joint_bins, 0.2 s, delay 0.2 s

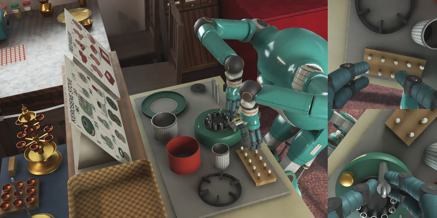R joints 143 21 -83 91 113 -83 54, 366 147 170, 0 0 -100, 72 70 0, 8, tips 0 -14 145, 12 11 146, -12 12 146. L joints 144 109 -99 120 -70 96 -42, 400 370 200, -1 0 -100, 14 -99 0, 35, tips 0 27 145, 12 -26 146, -12 -26 147. Torso joints 358. Base. Camera 892 1426 1245, -14 -79 -60, -96 26 -11

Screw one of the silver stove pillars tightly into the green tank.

138 127 117 127 139 136 205 0 128 128 128 128 128 128 128 128 128 129 128 128 128 128 129 128 71 128 128 128 128 128 128 128 128 128 127 128 128 128
